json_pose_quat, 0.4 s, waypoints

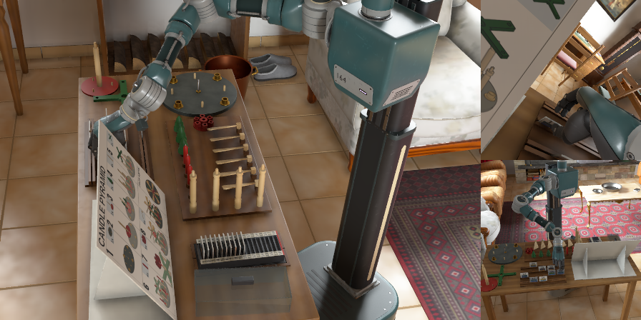R 601 -366 83, 6 -4 -100, 88 -47 7, 21, tips 15 29 124, 24 65 126, 6 65 125, -10 41 66, -21 39 60. Base. Camera 1134 878 1155, -48 -61 -63, -81 59 5
{"arm": {"position": [0.601, -0.366, 0.083], "rotation": [0.031, 0.857, 0.513, 0.014], "gripper": 0.021, "thumb": [0.015, 0.029, 0.124], "index": [0.024, 0.065, 0.126], "middle": [0.006, 0.065, 0.125], "ring": [-0.010, 0.041, 0.066], "little": [-0.021, 0.039, 0.060]}, "base": [0.000, 0.000, 0.000]}

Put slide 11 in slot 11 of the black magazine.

{"arm": {"position": [0.601, -0.369, 0.062], "rotation": [0.032, 0.860, 0.509, 0.017], "gripper": 0.007, "thumb": [0.015, 0.035, 0.124], "index": [0.023, 0.054, 0.126], "middle": [0.006, 0.056, 0.125]}}
